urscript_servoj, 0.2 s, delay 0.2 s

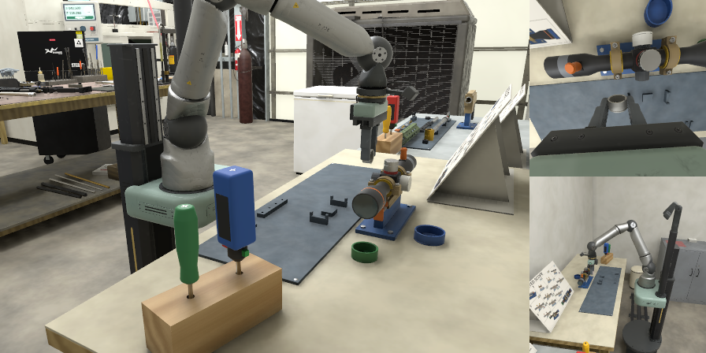R joints 30 28 54 105 -25 61 34, 508 100 133, 0 0 -100, -1 -100 0, 33. Torso joints 470. Base. Camera 785 -859 378, -48 82 -30, 87 50 -2
servoj([0.5269, 0.4817, 0.9482, 1.8247, -0.4381, 1.0672, 0.5969])
rq_move(179)
set_torso([0.470])
set_base([0.000, 0.000, 0.0000])

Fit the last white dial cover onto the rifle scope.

servoj([0.6010, 0.5227, 0.9138, 1.8316, -0.4769, 1.0326, 0.5151])
rq_move(202)
set_torso([0.471])
set_base([0.000, 0.000, -0.0001])
